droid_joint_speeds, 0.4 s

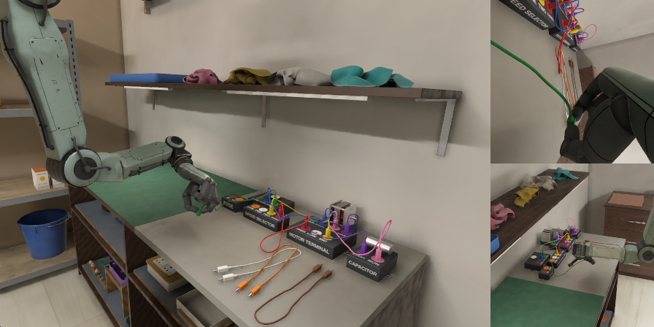R joints -16 3 92 122 108 -131, 445 -84 86, -45 -44 -78, 54 -83 16, 0, tips 22 42 128, 25 69 130, 8 53 76, -13 50 68. Torso joints 733. Base. Camera -25 -810 468, 65 72 -25, 75 -66 3

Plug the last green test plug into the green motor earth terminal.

[0.27, 0.14, 0.41, 0.08, 0.02, 0.74, 1.00, 0.003, 0.010, -0.007, 0.001, -0.008, -0.005, 0.000, 0.000, 0.000, 0.000, 0.003, 0.001, 0.000, 0.000, 0.000, 0.000]
